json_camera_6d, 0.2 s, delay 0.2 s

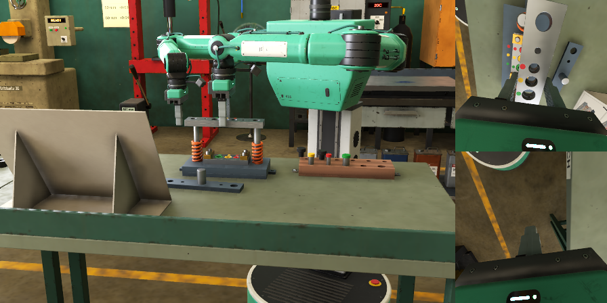R -172 -106 1822, 2 96 27, -17 26 -95, 0. L -8 -91 1478, 1 96 26, -18 26 -95, 48. Base. Camera 474, -2 -96 -27
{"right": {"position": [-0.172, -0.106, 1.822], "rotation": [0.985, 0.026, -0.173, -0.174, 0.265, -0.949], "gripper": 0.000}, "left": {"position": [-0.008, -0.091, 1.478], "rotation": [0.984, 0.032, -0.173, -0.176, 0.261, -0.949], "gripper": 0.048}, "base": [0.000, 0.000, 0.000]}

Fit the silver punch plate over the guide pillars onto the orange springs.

{"right": {"position": [-0.172, -0.107, 1.822], "rotation": [0.985, 0.028, -0.172, -0.173, 0.264, -0.949], "gripper": 0.000}, "left": {"position": [-0.003, -0.094, 1.506], "rotation": [0.984, 0.033, -0.175, -0.177, 0.261, -0.949], "gripper": 0.038}, "base": [0.000, 0.000, 0.000]}
